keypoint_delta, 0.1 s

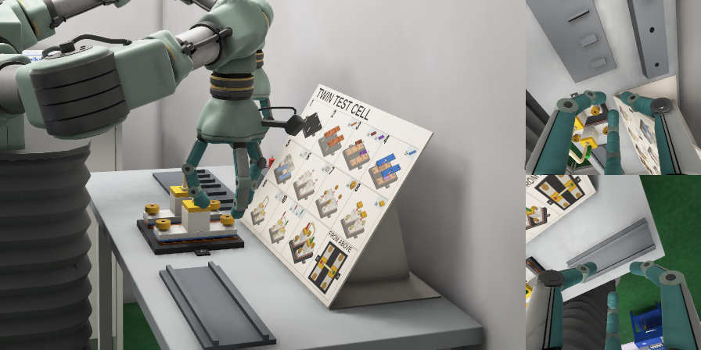R -33 364 1180, 1 100 0, -64 1 -77, 55, tips 0 -36 146, 31 18 147, -31 17 147. L -20 393 1654, 0 100 -1, 87 0 49, 25, tips 0 21 147, 17 -11 147, -18 -10 147. Base. Camera 535, 1 27 96, 100 -4 0

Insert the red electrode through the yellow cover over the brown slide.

R500500500503500504497500497t500500501i499499500m500500500 L521507557506500501495501503i501500501m500500500 B500500500
